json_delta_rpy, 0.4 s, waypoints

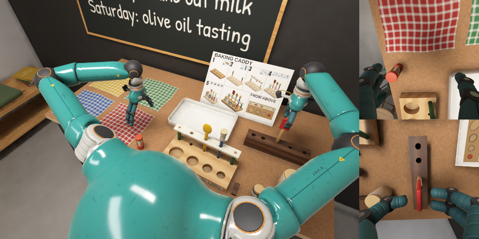R 605 -256 200, -1 0 -100, 100 7 -1, 36, tips 0 -27 129, 12 26 131, -12 26 131. L 380 338 146, -1 0 -100, 100 -9 -1, 126, tips 0 75 145, 12 -74 147, -12 -74 147. Base. Camera -141 -183 828, 60 36 -71, 51 -86 0

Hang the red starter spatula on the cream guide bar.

{"right": {"position": {"x": -0.2, "y": 0.1, "z": -37.3}, "rotation": {"roll": 0.0, "pitch": -0.1, "yaw": -0.1}, "thumb": {"thumb_x": 0.0, "thumb_y": -0.4, "thumb_z": -0.1}, "index": {"index_x": 0.0, "index_y": 0.0, "index_z": 0.4}, "middle": {"middle_x": 0.0, "middle_y": 0.5, "middle_z": 0.3}}, "left": {"position": {"x": -0.2, "y": 0.2, "z": -0.2}}, "base": {"forward": 0.1, "left": -0.1, "turn_left": 0.0}}
